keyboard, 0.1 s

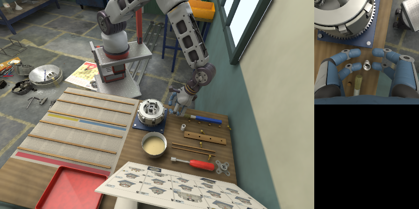R 112 601 467, -37 93 0, 1 0 100, 23, tips 18 -19 131, 18 19 131, -18 19 131, -18 -20 131. Camera 626, 4 77 64, 100 -5 0

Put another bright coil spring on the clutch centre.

> x1 thumb 0 2 0 index 0 -1 0 middle 0 -1 0 ring 0 1 0
